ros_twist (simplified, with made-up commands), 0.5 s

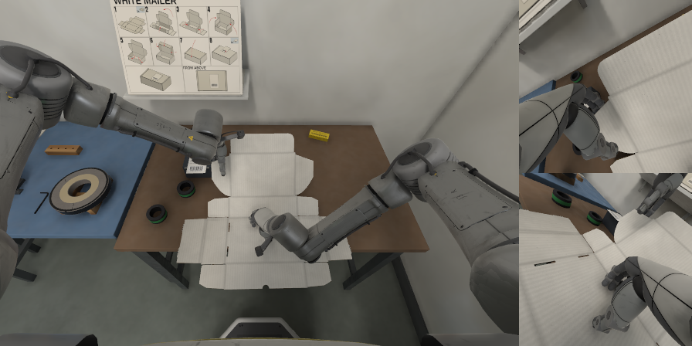R 466 -6 19, 1 0 -100, 86 50 1, 60, tips 12 12 134, 25 89 135, 6 89 135, -11 89 131. L 659 133 153, -27 -8 -96, -93 -23 28, 59, tips 12 -13 134, 25 -89 135, 7 -89 135, -11 -90 131. Base. Head 0 52. Camera 131 0 780, 62 0 -78, 0 -100 0

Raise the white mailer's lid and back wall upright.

right_twist: {linear: {x: 0.000, y: 0.000, z: 0.000}, angular: {x: 0.00, y: 0.00, z: 0.00}}
right_gripper: {position: 0.043}
right_thumb: {thumb_x: 0.000, thumb_y: 0.012, thumb_z: -0.003}
right_index: {index_x: 0.000, index_y: -0.010, index_z: 0.000}
right_middle: {middle_x: 0.000, middle_y: -0.005, middle_z: -0.001}
right_ring: {ring_x: 0.000, ring_y: 0.000, ring_z: 0.000}
left_twist: {linear: {x: -0.184, y: 0.014, z: 0.098}, angular: {x: 0.08, y: -0.58, z: -0.44}}
left_gripper: {position: 0.058}
left_thumb: {thumb_x: 0.000, thumb_y: 0.000, thumb_z: 0.000}
left_index: {index_x: 0.001, index_y: 0.002, index_z: 0.000}
left_middle: {middle_x: 0.000, middle_y: 0.000, middle_z: 0.000}
left_ring: {ring_x: 0.000, ring_y: 0.000, ring_z: 0.000}
cmd_vel: {linear: {x: 0.000, y: 0.000}, angular: {z: 0.000}}
head: {pan: 0.00, tilt: 0.00}
